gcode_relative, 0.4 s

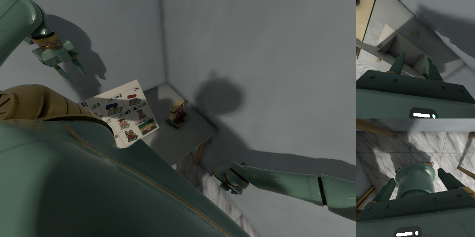R 321 -69 708, 0 0 -100, 0 -100 0, 110. L 170 667 1081, 0 -1 -100, 98 19 -1, 52. Base. Head 40 54. Camera 112 47 1389, 44 37 -81, 64 -77 0

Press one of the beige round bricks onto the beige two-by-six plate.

T2 G91 G1 X-11.1 Y13.6 Z-14.5 A0.3 B-0.2 C3.3 S51.8
